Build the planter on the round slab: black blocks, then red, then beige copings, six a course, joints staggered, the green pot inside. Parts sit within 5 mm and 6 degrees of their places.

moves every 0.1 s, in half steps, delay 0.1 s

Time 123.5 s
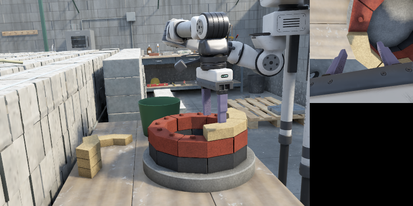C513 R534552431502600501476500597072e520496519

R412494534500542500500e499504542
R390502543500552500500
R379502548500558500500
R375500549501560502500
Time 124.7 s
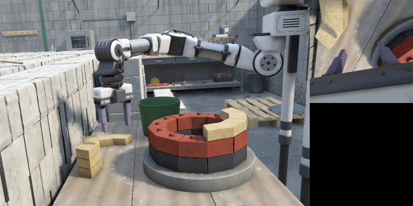C513 R458570462502600500586498551072e517507530

R399518539501548502500
R427506527501536502500
R454500515501524502500
R478500505
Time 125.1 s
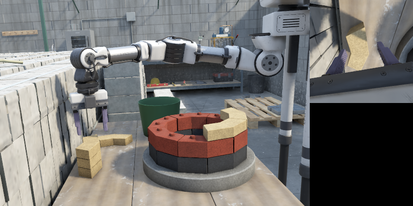C513 R445572468502600500595498530072e516512522

hold
hold
hold
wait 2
R500518500
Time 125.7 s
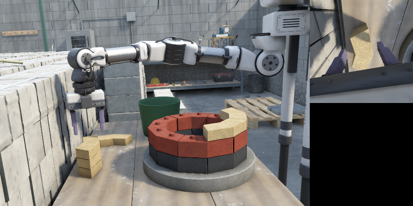C513 R444572468501600500596499529072e516512521

R501536502
R501546502
R500544500500500500465
R501536497
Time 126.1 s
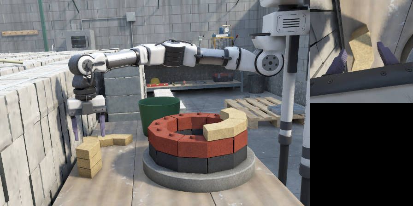C513 R444580468501600500596499529072e515516522

R501524497
R500510500
R500504500
hold
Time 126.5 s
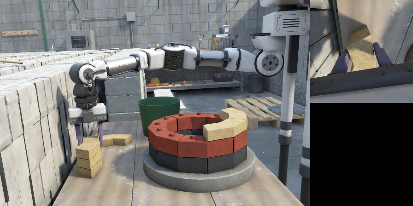C513 R444583468501600500596499529050e515517522

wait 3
R500490500
R503476501
R512448503501496502500
R529424507500492500500
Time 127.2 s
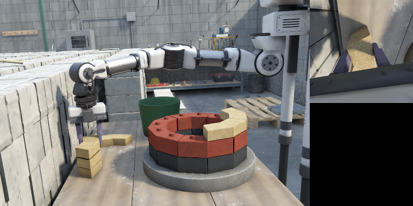C513 R444581468501600500595499530050e515515523

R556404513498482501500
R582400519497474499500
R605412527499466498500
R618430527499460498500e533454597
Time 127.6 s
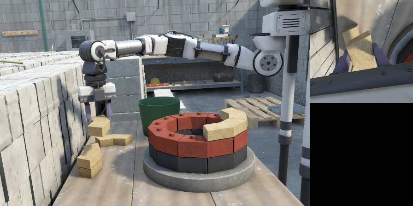C513 R458562471501600500590499543050e520501539

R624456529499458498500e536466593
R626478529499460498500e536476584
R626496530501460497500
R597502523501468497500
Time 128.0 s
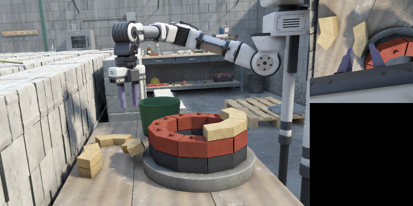C513 R483554476500600500574500568037e528495557

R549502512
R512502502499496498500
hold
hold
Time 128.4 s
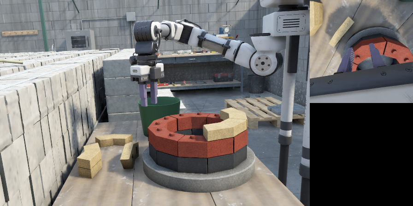C513 R493554479501600500566500575037e529495560

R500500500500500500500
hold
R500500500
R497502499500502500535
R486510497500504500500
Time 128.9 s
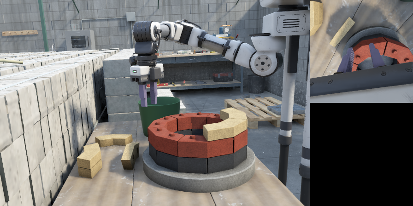C513 R493554479501600500566500575037e529495560

R469524494500510500500
R444542487500518500500
R420558480500526500500
R400572476500532500500
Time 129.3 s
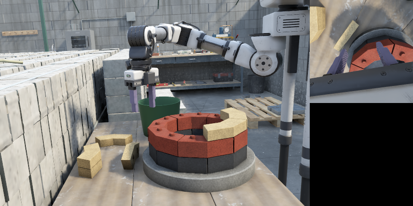C513 R484560477501600500573499568072e525499554

R389578474500536500500
R384570474498538501500
R386556473499538503500
R398534474501534502500
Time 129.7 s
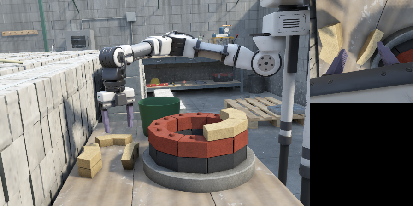C513 R461575472502600499588498547072e517510538

R415518480501528502500
R442506486499520503500
R464500492499512503500
hold
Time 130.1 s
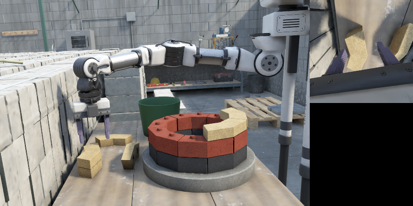C513 R446579468502600500595499530072e515515523

R495500498
hold
hold
R500518500
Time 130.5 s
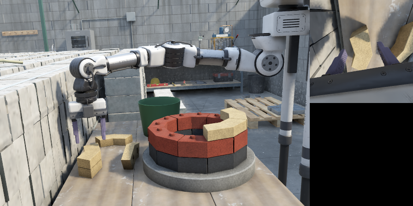C513 R444579468501600500596499529072e515515522

R499536498
R499548498
R499546498500500500465
R501536502
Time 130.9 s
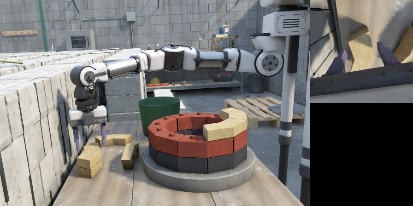C513 R444588468501600500596499529072e515520522

R498524501
hold
R500504500
hold
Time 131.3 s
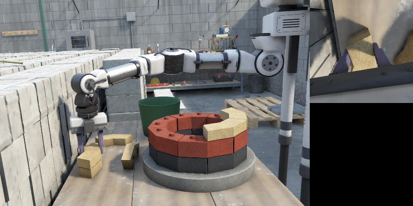C513 R444591468501600500596499529050e515521522

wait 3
R500488500
R503474501
R513448501500496500500
R528426505500490500500
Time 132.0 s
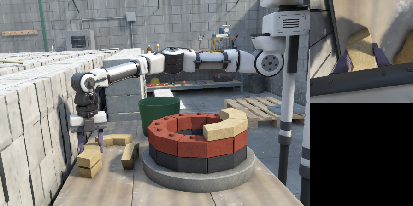C513 R445586468501600500595499530050e515518523

R556406513498482501500
R583398521497474499500
R605398527499466498500
R618404527499462498500
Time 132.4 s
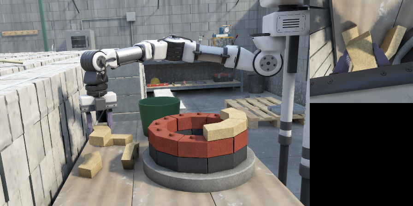C513 R458569471501600500590500544050e519504540

R626424529499460498500
R626444530499458498500e540464583
R625468531499458498500
R626486529499460498500e530508574
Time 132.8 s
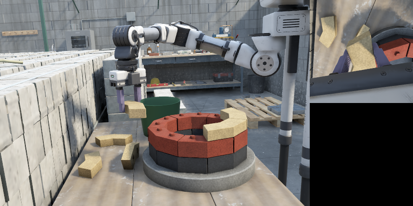C513 R484555477500600500573500568050e528495557

R626494529499460498500e525524568
R624498529498458496500e525526563
R625498531498458496500
R624498529499460498500
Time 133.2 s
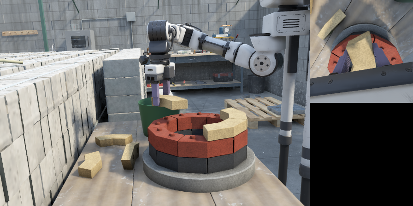C513 R509554483501600500550500587050e534499571

R616496526499464498500
R601498522499468498500
R573498517499476498500
R545498509499484498500e505512511
